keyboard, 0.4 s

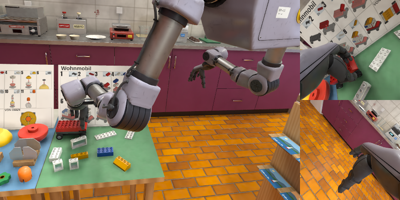R 315 448 1222, 0 100 0, -52 0 86, 96, tips 15 -12 123, 26 105 124, 5 106 125, -16 106 122, -40 102 103. L -253 523 818, 0 100 0, 16 0 -99, 43, tips 15 -19 124, 23 -77 125, 5 -77 125, -11 -40 66, -27 -38 59. Base. Camera 597, 3 43 90, 100 -7 0

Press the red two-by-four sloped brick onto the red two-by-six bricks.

L> d1 f7 s3 z6 thumb 0 9 1 index 0 -4 0 middle 0 -4 1 ring 0 0 2 little 0 -1 1
